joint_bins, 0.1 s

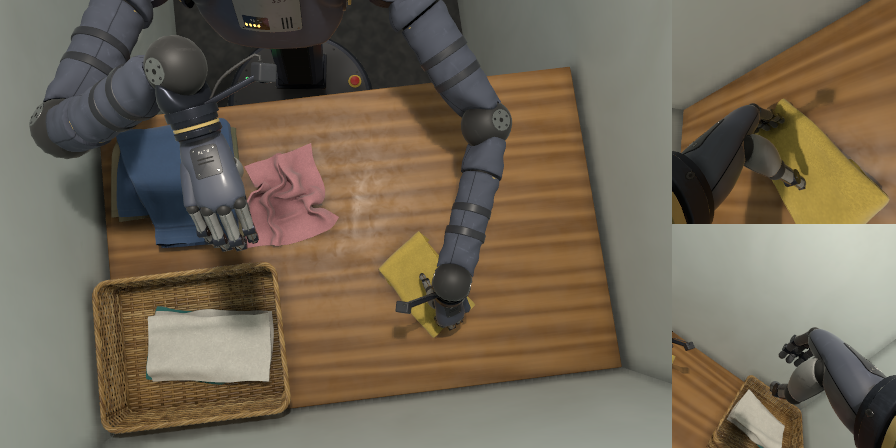R joints 99 16 -50 105 46 -99 53, 536 6 482, 48 14 -87, 83 25 50, 40, tips 15 19 124, 21 74 126, 4 74 126, -12 75 122, -27 76 109. L joints 67 40 -63 61 55 -77 43, 665 358 35, -27 -12 -96, -87 -41 29, 94, tips 15 8 124, 21 -101 126, 4 -101 125, -13 -103 121, -28 -100 104. Torso joints 642. Base. Camera 604 134 1169, -10 0 -100, -2 100 0

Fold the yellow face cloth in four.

128 128 128 128 128 128 128 106 128 128 128 128 128 128 128 128 128 128 128 128 128 128 128 128 128 129 128 128 129 127 255 128 128 128 129 128 129 128 128 128 128 128 128 128 128 128 128 128 128 128
